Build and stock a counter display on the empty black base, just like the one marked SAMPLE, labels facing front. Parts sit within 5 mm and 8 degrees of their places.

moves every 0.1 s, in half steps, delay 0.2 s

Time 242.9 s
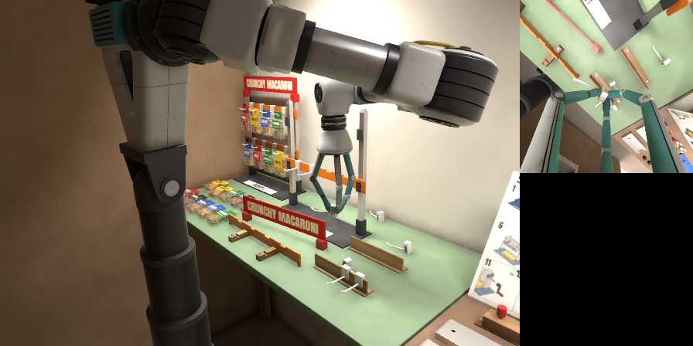C518 R541597474502600494588495454008t500483700i506503699m494504700e568516393

R486446659507416504500
R508448660509414502500
R524450656510414501500
R535456644510418501500
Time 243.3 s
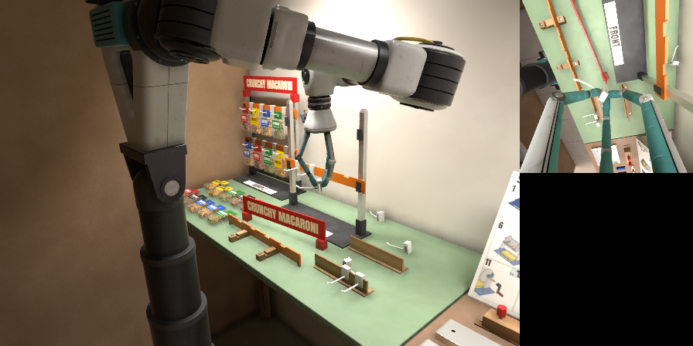C518 R537589499501600498600499497008t500483700i506503699m494504700e568514416

R540462629508424500500
R537472606508436500500
R532484585507450498500
R526500564506464500500
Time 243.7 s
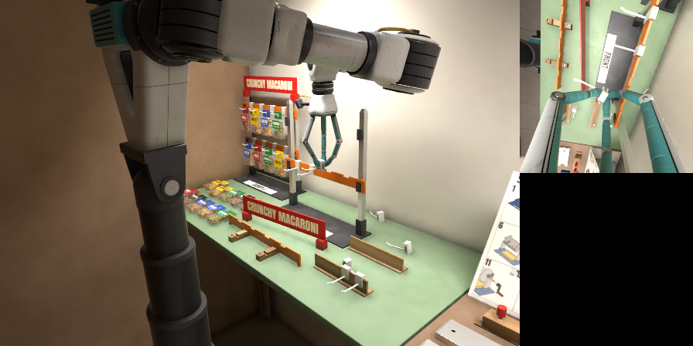C518 R542582522500600502592499539008t500483700i506503699m494504700e566509433

R522516547504476498500
R517526532503484500500
R512530519501492499500
R506522511
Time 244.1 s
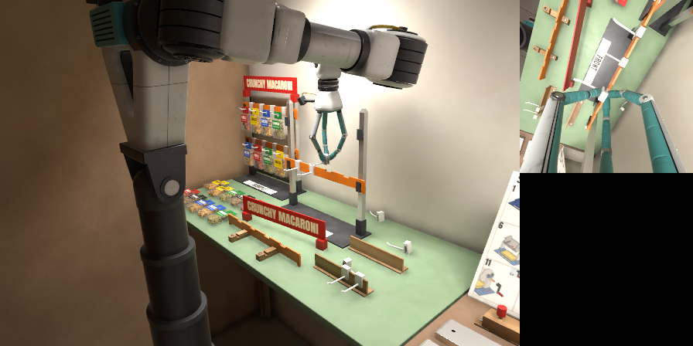C518 R547583533499600505582498557008t500483700i506503699m494504700e563508441

hold
R499502501501500499500
hold
hold
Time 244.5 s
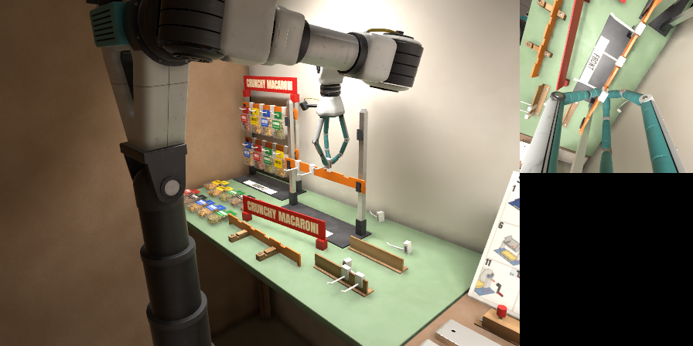C518 R548586534500600505581497559008t500483700i506503699m494504700e562509443

hold
R497504506493500499500
R499508510489500498500
R499512510489500498500
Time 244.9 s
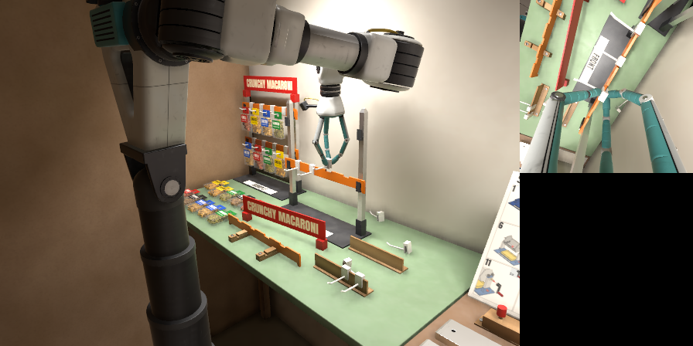C518 R549586534500600505581497559008t500483700i506503699m494504700e562509443

R499514507
R499522501
R497530497
R496538499
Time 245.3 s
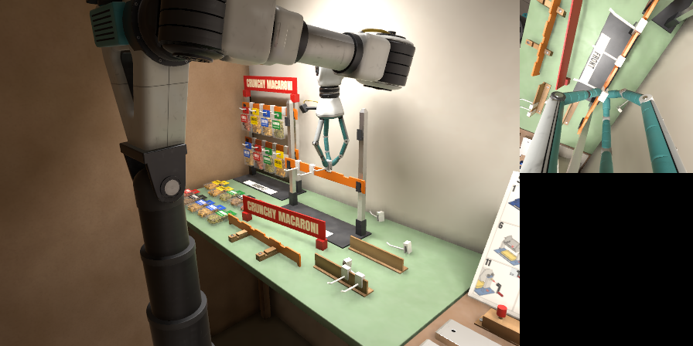C518 R549588535501600500581500559008t500483700i506503699m494504700e560509447

R497538500
R497526500
R497514500
hold
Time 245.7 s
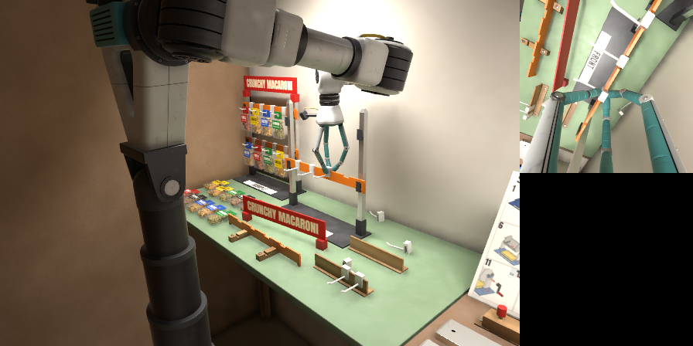C518 R549594535501600500581500559008t500483700i506503699m494504700e559512447

hold
hold
hold
Rt500497499i503502499m497502499
hold
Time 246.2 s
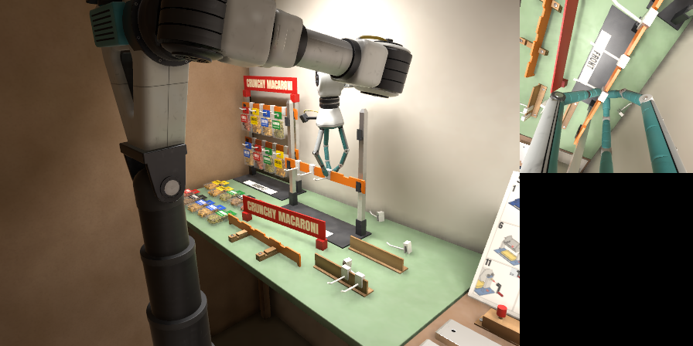C518 R549596535501600500581500559008t500483700i506503699m494504700e559513447

Rt500497499i503502499m497502499
Rt500496499i505502500m495502500
Rt500494500i506503501m495503501
Rt500493501i507504502m494503501
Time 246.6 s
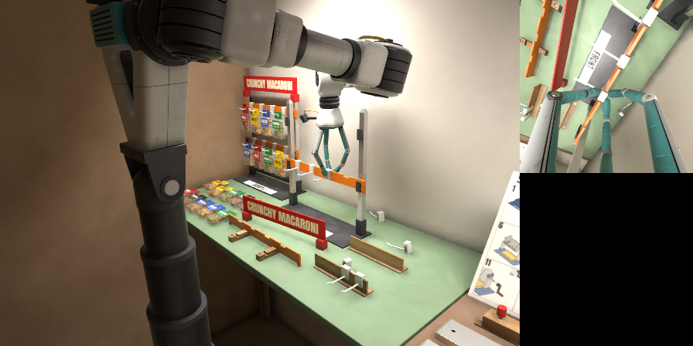C518 R549596535501600500581500559015t500479699i509505698m491506698e559513447

Rt500493501m495503501
hold
Ri501501500m498501500
hold
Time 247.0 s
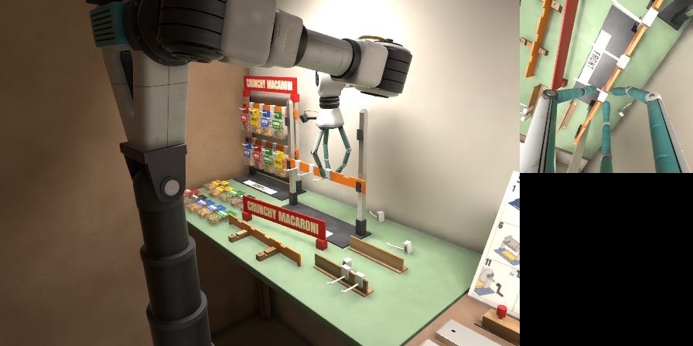C518 R549596535501600500581500559032t500470700i516509700m484509700e559513447

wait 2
R499472501
R499446501
R499422501500504500500
R496416496501508501500
R489424488503516503500
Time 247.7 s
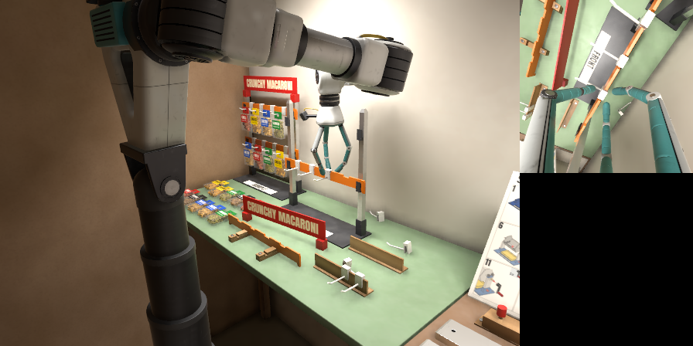C518 R549593535501600500581499559034t500469700i517510700m483510699e559511447

R483440477504524504500
R477458463506538505500
R466470451509552508500
R458476436512568511500
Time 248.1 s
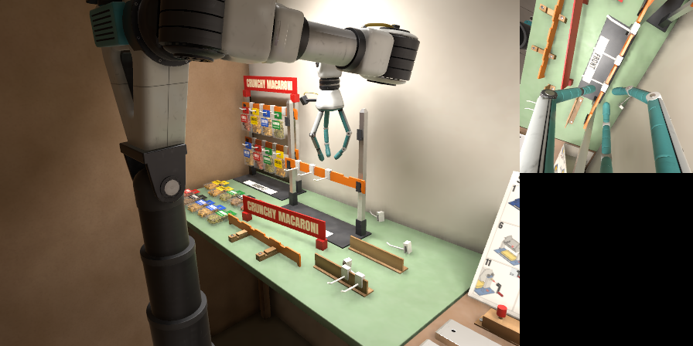C518 R548581534500600501585499553034t500469700i517510700m483510699e562506445

R449478425515578513500
R446478419518586513500
R444480415518590516500
R454482416517592517500
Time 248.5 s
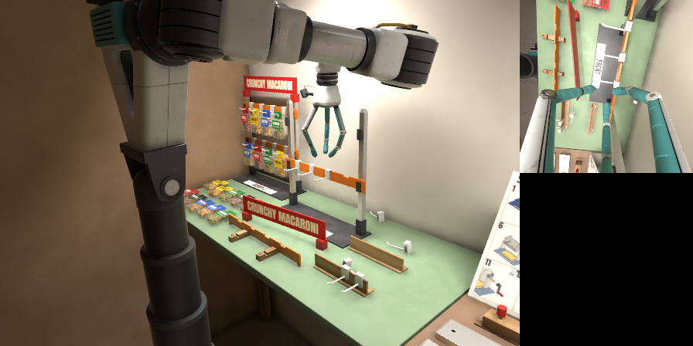C518 R543577526497600508597501523034t500469700i517510700m483510699e566508433

R467488417515592519500
R484494422515592522500
R501500423516590525500
R523506426514590529500
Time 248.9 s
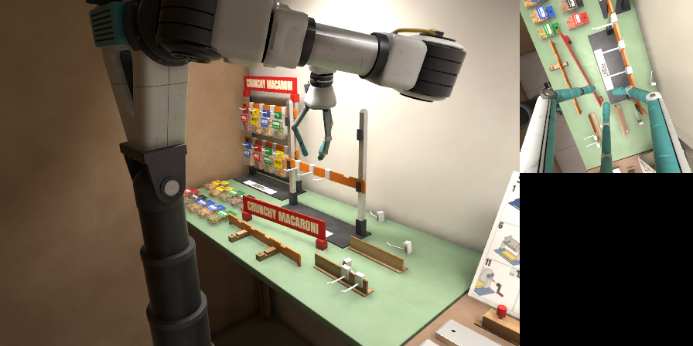C518 R536574513496598520596510475034t500469700i517510700m483510699e569511416

R540512428513588530500
R561522431512588535500
R581528436513586536500
R603536439515584540500
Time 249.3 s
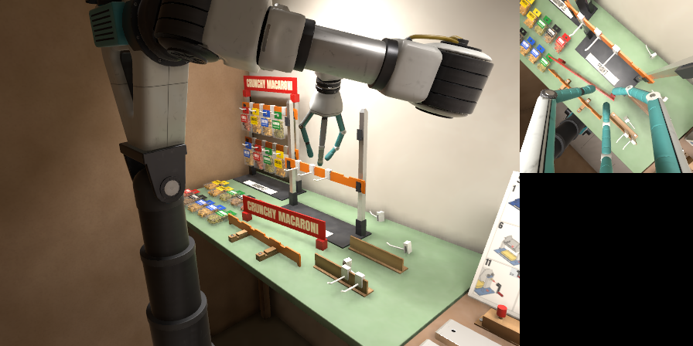C518 R538575502494595531571526434034t500469700i517510700m483510699e569514396

R617540441515582543500
R629544443515582543500
R633546444515582543500
R636546444515584543500
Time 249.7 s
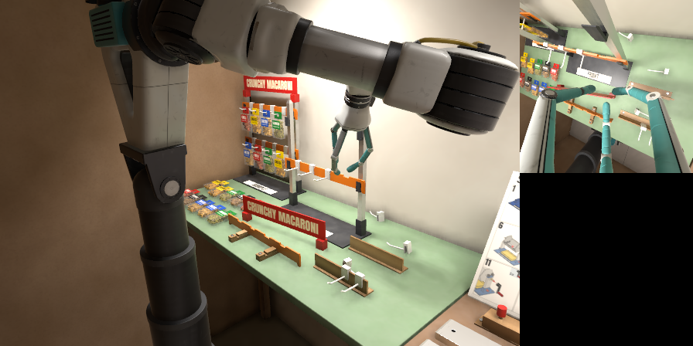C518 R552580493491591541527542413034t500469700i517510700m483510699e564515375

R633548444517582544500
R625548453517580542500
R613550464515576540500
R595550483514572539500
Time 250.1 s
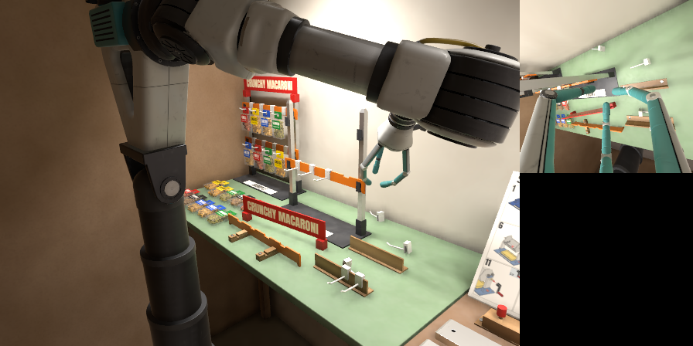C518 R574587485490584553476549416034t500469700i517510700m483510699e559515362

R575552500513564536500
R553552518512556532500
R536554532510550531500
R518556551509546529500
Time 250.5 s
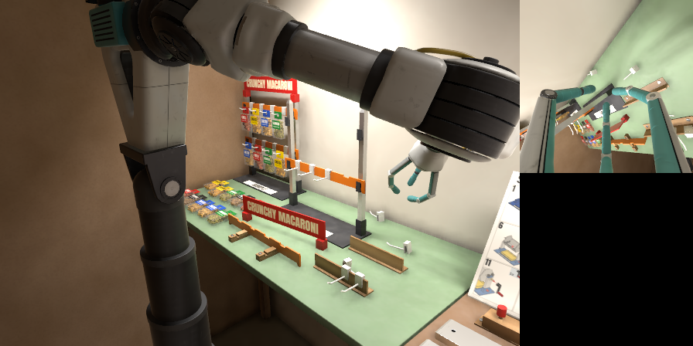C518 R591595482494578562436545438034t500469700i517510700m483510699e556518359

R502560569509542529500
R485566594510538528500e501560571
R470572615510536528500e501566586
R458576631510534528500e497570599
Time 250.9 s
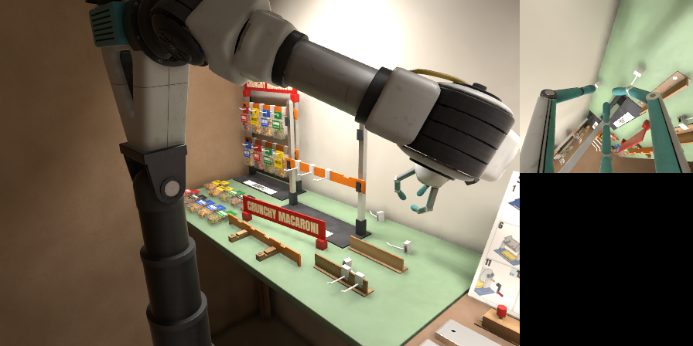C518 R596604489498574567416535459034t500469700i517510700m483510699e556526365

R454578636510532528500
R456574627508526524500
R465568611505520518500
R475556585503512511500
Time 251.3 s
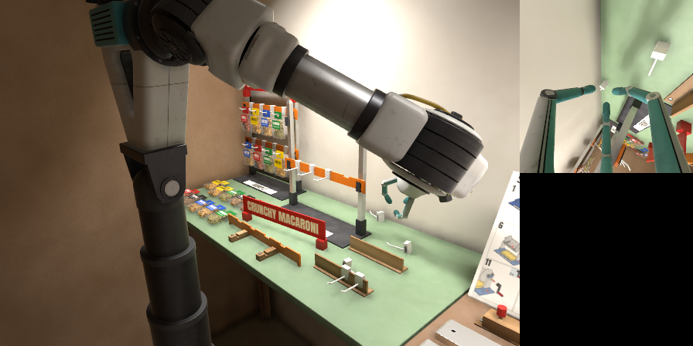C518 R591616508499570571405522477034t500469700i517510700m483510699e556536380

R485542562
R492526536
hold
hold
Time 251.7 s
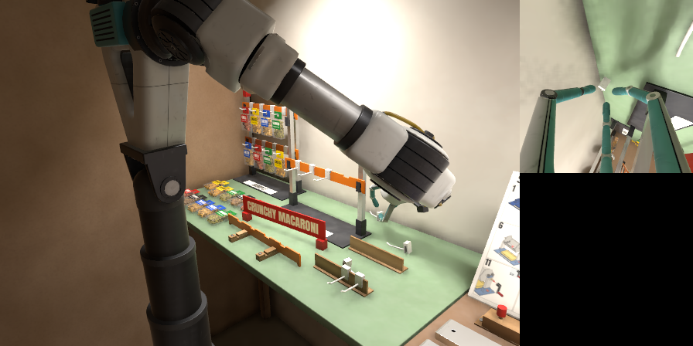C518 R587626524499568573402514486034t500469700i517510700m483510699e553545394

hold
hold
R496508510
R494518522500500497500
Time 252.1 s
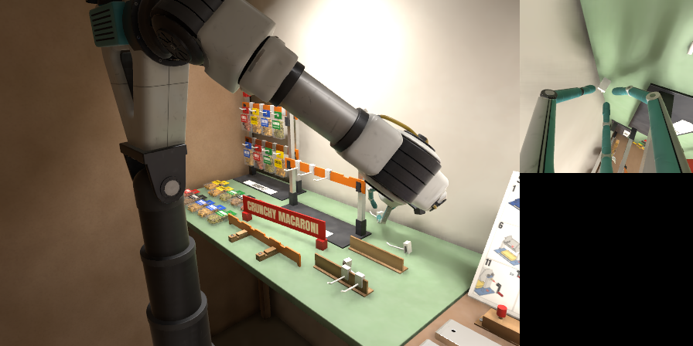C518 R587627526500568573402514486034t500469700i517510700m483510699e552546396

R495526530
R495528533
R495524530
R494520524
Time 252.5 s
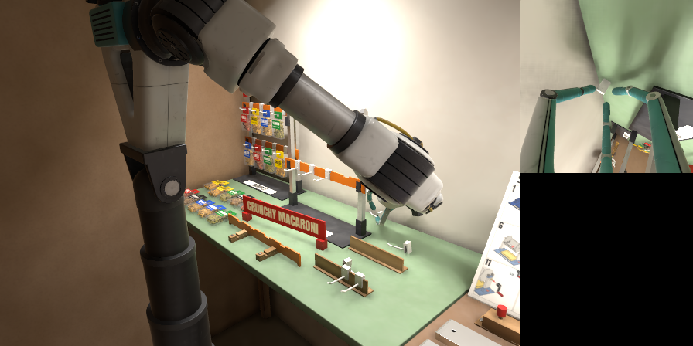C518 R586631529500568573402515486034t500469700i517510700m483510699e551548400

R495512517
hold
hold
hold
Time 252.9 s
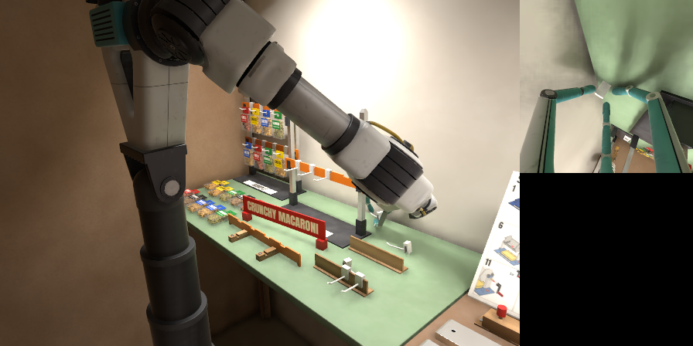C518 R586634532500568573402515486034t500469700i517510700m483510699e549550405

hold
Ri497498501m503498501
hold
Ri497498501m503498501
Ri495497500m504497500
Ri495497500m505497500
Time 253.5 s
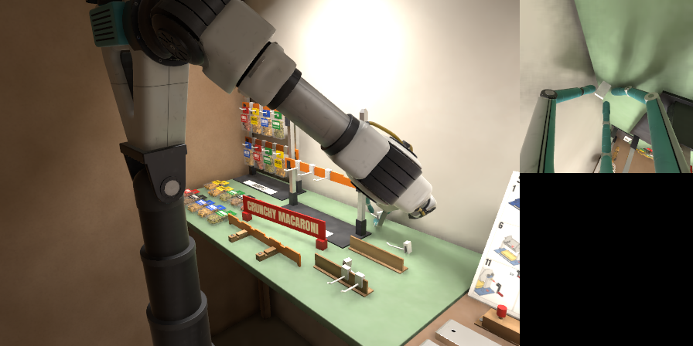C518 R586634533500568573402515486031t500469700i515509700m485509700e549551406

Ri494497499m505497499
Ri495497499m506497499
Rm504498499
hold
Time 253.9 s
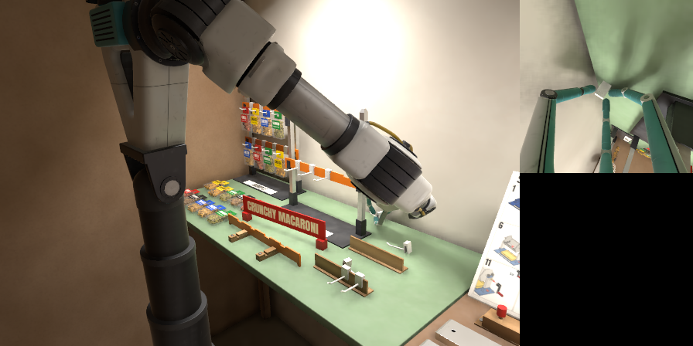C518 R586634533500568573402515486022t500469700i509505700m490505700e549551406

hold
hold
Rt500505500
hold
Rt500505500
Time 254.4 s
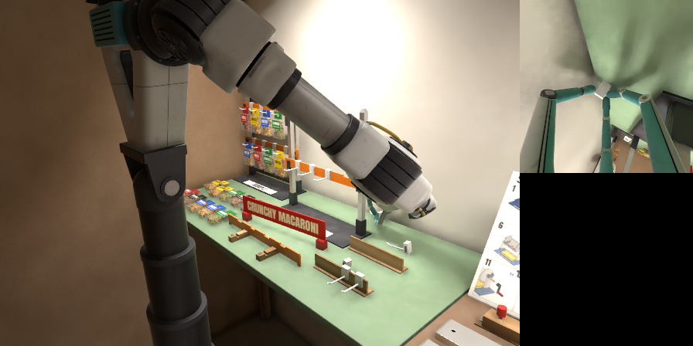C518 R586634533500568573402515486017t500469700i506503700m494503700e549551406

Rt500505501m501499500
Ri499499500
Rt500506500i498498499m502498500
Rt500509498i498497499m502497499
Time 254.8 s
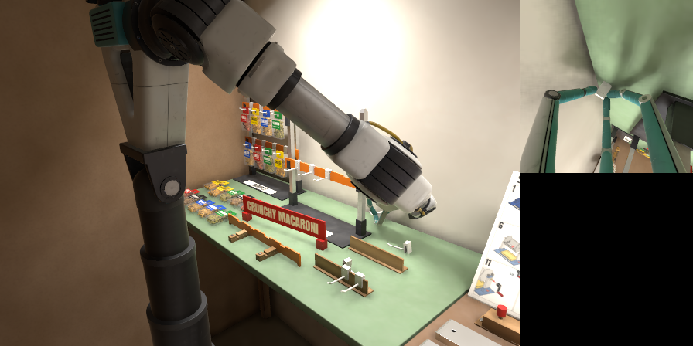C518 R586634533500568573402515487015t500473701i506504700m494504700e549551406

Rt500509498m503496499
Rt500509498i498495498m503495498
hold
hold
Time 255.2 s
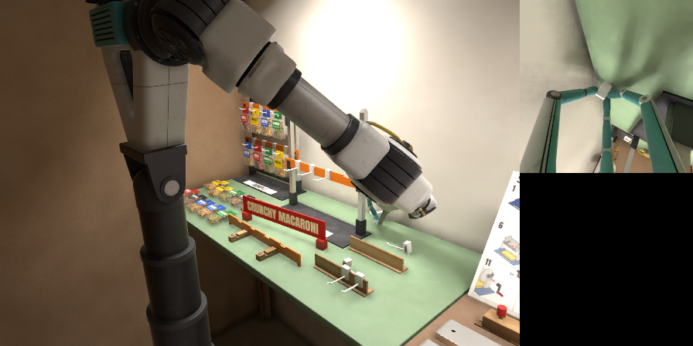C518 R586634533500568573402515486014t500475701i506504700m494505700e549551406

R494490492
R490478481
R492462466
R496450453500502500500
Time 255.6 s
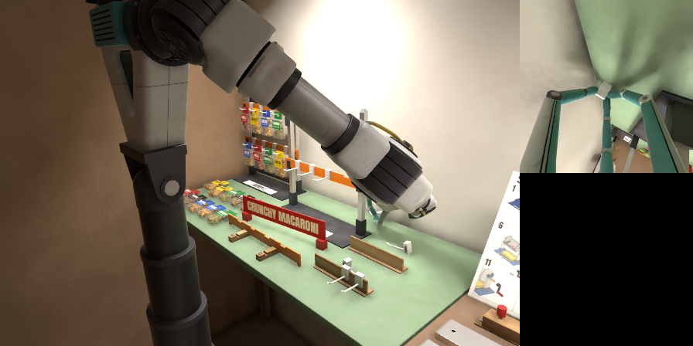C518 R586634532500568573402515486013t500475701i506504700m495504700e549550405

R504446442
R510448429499504501500
R517450406497506500500
R523454384497510500500
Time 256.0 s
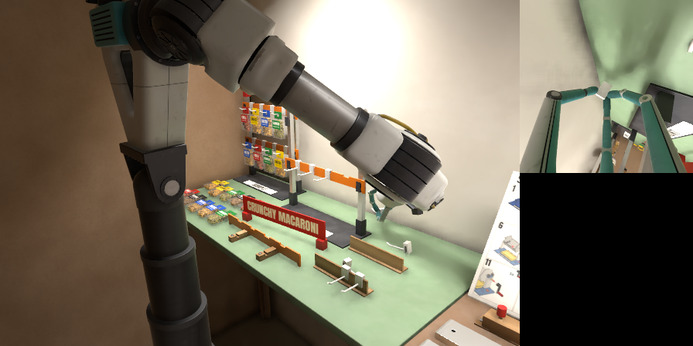C518 R586627525501568573402515488013t500475701i506504700m495504700e552546396

R529460362497512500500
R534468351497512500500
R537476345499512499500
R537484345499512499500
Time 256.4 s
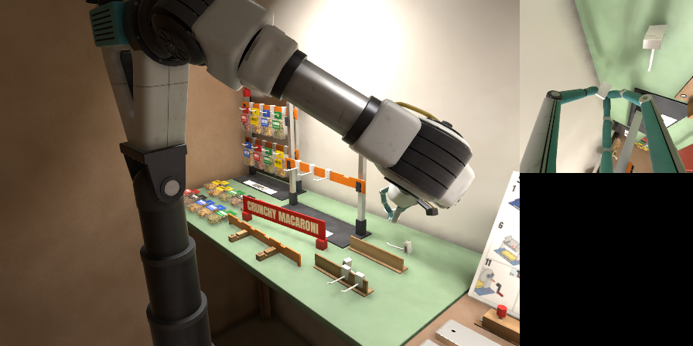C518 R591621506505569572401515493013t500475701i506504700m495504700e554538380

R533496355500510500500
R530504371500510500500
R524514395499508499500
R518520420499508499500
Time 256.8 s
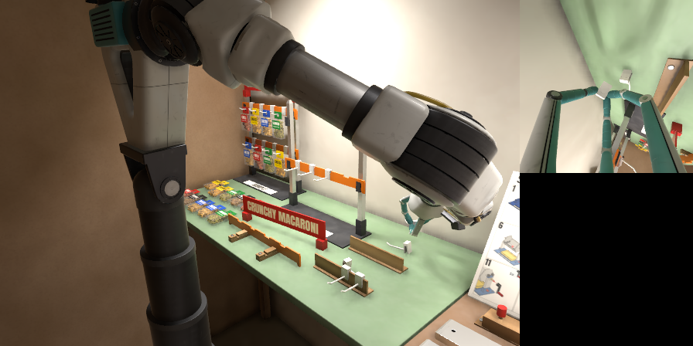C518 R597619482510570571401515499013t500475701i506504700m495504700e551532362

R511532443
R508540461500504500500
R504540477
R499536489
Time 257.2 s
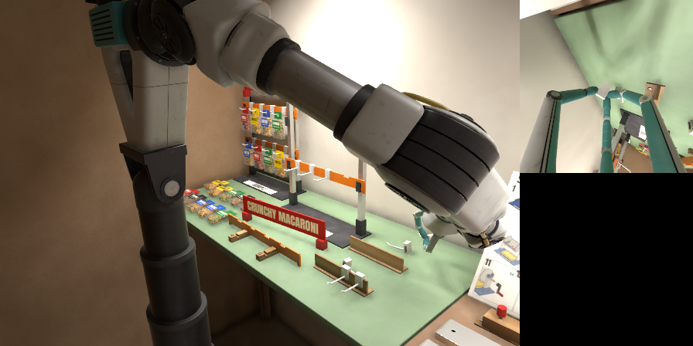C518 R601623469513570570401515503013t500475701i506504700m495504700e546530354

R497522497
R496512499499502499500
hold
hold
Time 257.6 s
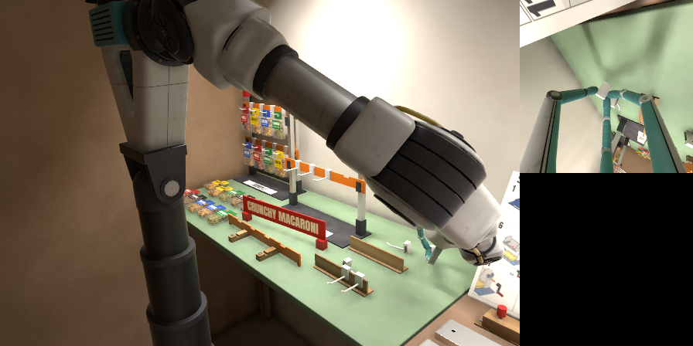C518 R602629467513570570401515503013t500475701i506504700m495504700e544535354

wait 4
R499496501
hold
R497496503
R497496503
hold
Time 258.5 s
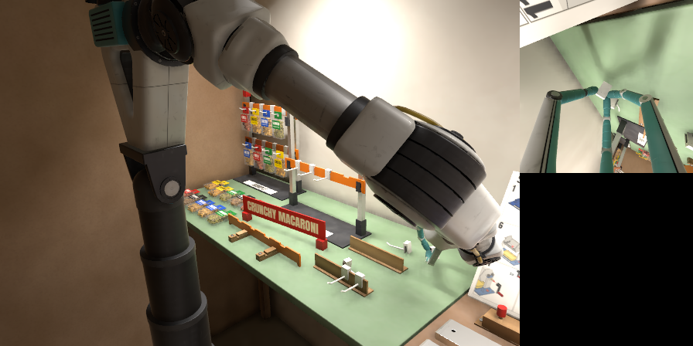C518 R602629467514571570401516504013t500475701i506504700m495504700e544535354

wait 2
R499508501501500501500
R499520501500500503500
R499526501
R499524501
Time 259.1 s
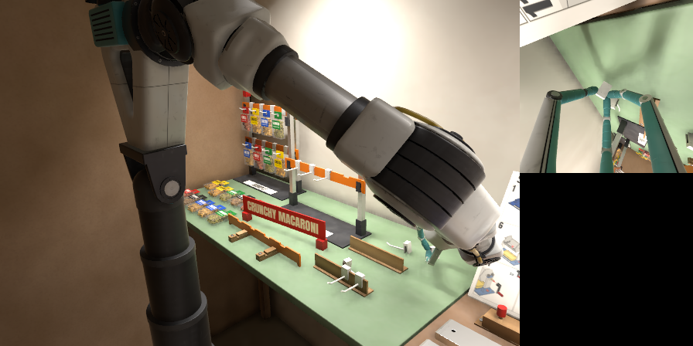C518 R602630467514570570401515504013t500475701i506504700m495504700e544535354

R497514500
R497506500
hold
hold
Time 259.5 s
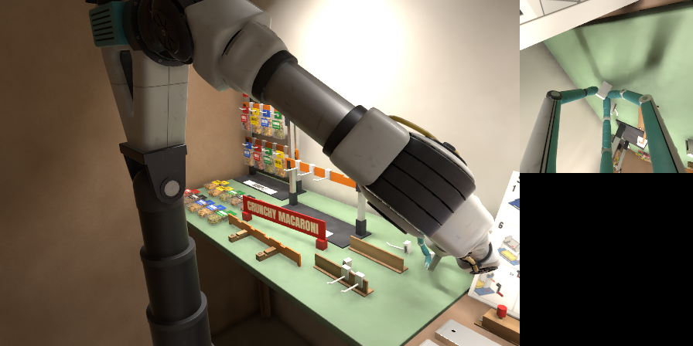C518 R602634467513571570401514504013t500475701i506504700m495504700e543538356

hold
Rt500495500i503502499m497502499
hold
Ri503502499m497502499
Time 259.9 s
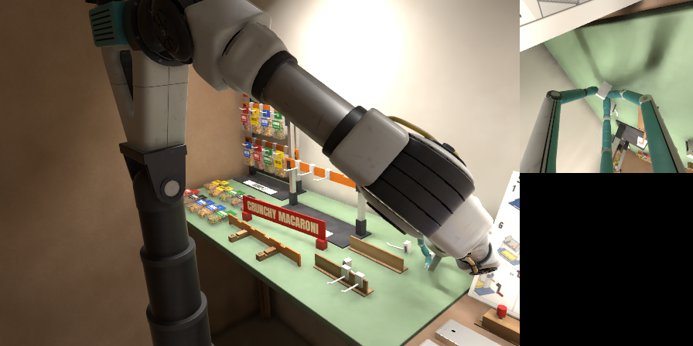C518 R602634467513571570401514504013t500475701i506504699m495505700e543539356

Rt500495499i505502500m495502500
Ri506503501m494502501
Rt500496499i506503501m494502501
Rt500494500i505502501m495503501
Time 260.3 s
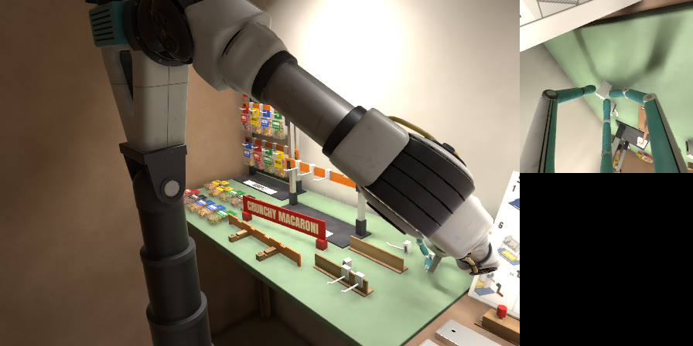C518 R602634467513571570401514504026t500468700i511507698m489507699e543539356

hold
Rt500497500m498501500
hold
hold
R494476495
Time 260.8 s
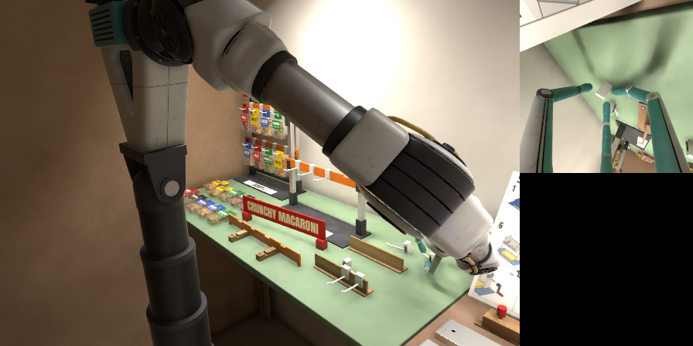C518 R602634467513571570401514504039t500462700i517510700m483510700e543538356

R491452489
R490424481499496499500
R489408477496492496500
R492406479492486491500
R494414489486478485500
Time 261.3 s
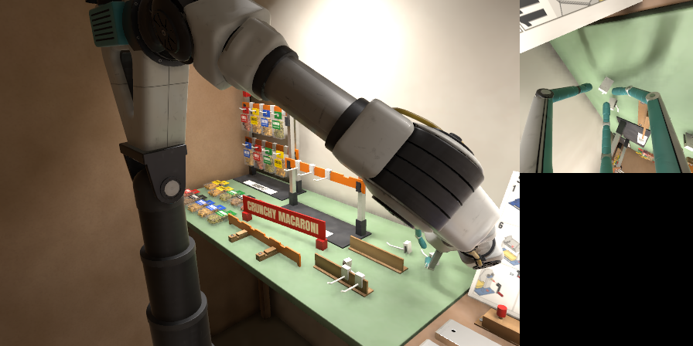C518 R601629466513571570401514504039t500462700i517510700m483510700e544534353

R497420497479468479500
R502422504471456472500
R505424507464446468500
R506430508460436464500
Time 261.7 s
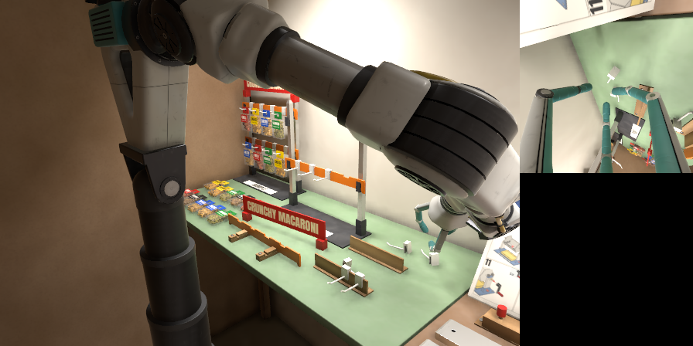C518 R601615463511574566403521493039t500462700i517510700m483510700e547522349

R509442508457430464500
R510456509456426466500
R509472511457424470500
R511486512457422473500
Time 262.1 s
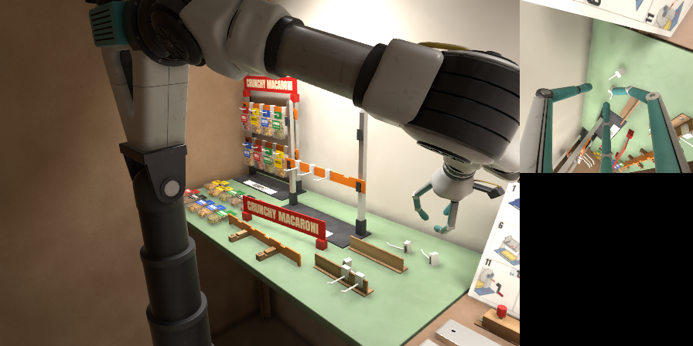C518 R601605464507584554416534458039t500462700i517510700m483510700e553515352

R508502512458420475500
R508516512458418478500
R508532512459418482500
R508544512462420485500
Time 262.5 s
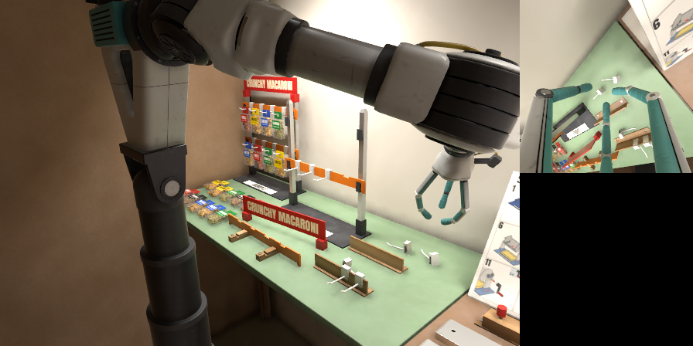C518 R603603464502594535447531421039t500462700i517510700m483510700e558516362

R505548512467428489500
R502548510471438493500
R500538506477452496500
R500528506484466497500
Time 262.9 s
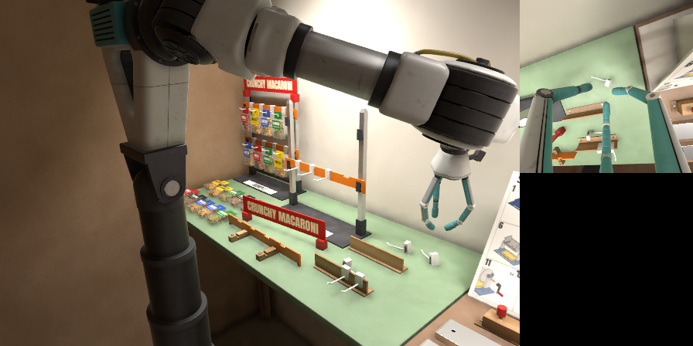C518 R604610465500599516489516402039t500462700i517510700m483510700e563519376

R497516503491480498500
hold
R497500500
hold
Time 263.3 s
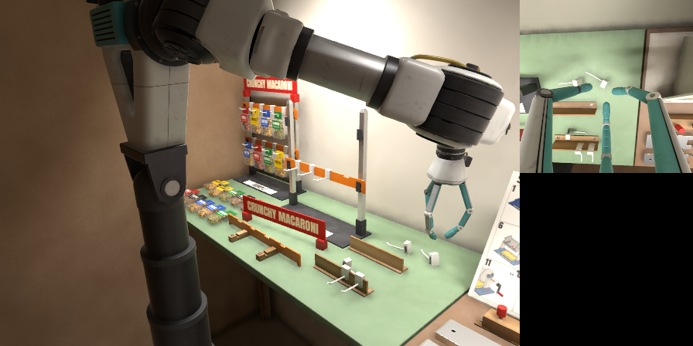C518 R605616465499600505511505401039t500462700i517510700m483510700e564521384

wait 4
R496498499
hold
hold
R495500509489500498500
R494502519479500497500
R493504529469500496500
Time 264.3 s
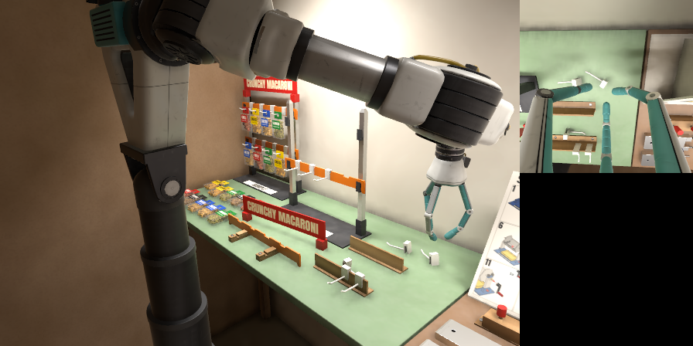C518 R605616465499600505513505401039t500462700i517510700m483510700e564521385

R495506530469500496500
R495514520474500496500
R498526509481500497500
R496536499
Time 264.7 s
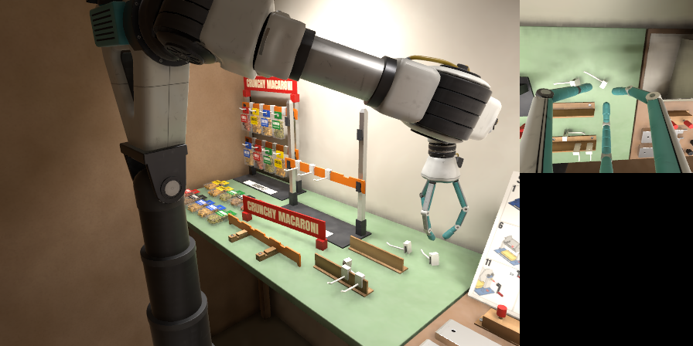C518 R604618467500600492513492401039t500462700i517510700m483510700e566522395

R498540496
R497530495
hold
hold
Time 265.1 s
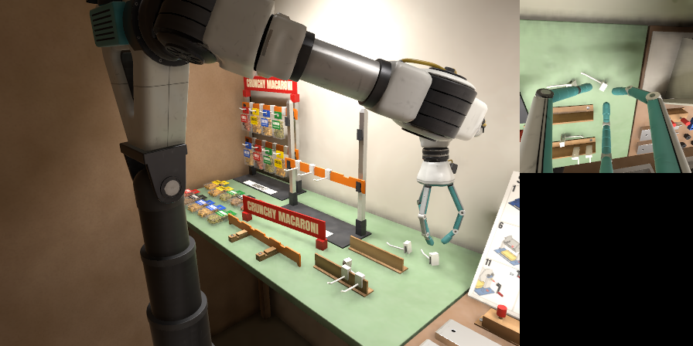C518 R605623467501599484513484402039t500462700i517510700m483510700e566524402

hold
hold
Rt500507500
hold
hold
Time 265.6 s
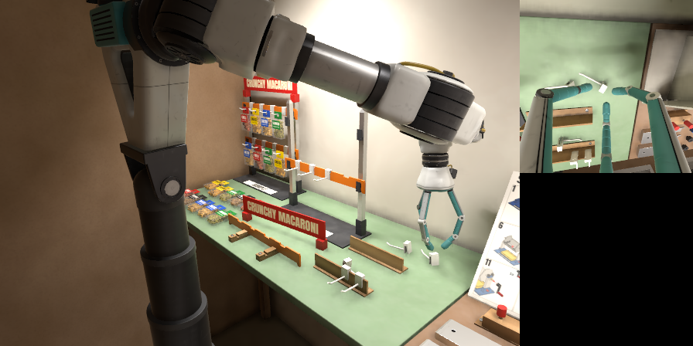C518 R604625467502599484513484402039t500462700i517510700m483510700e565525403

hold
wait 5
R500512500
R501524499501502499500
R501536496
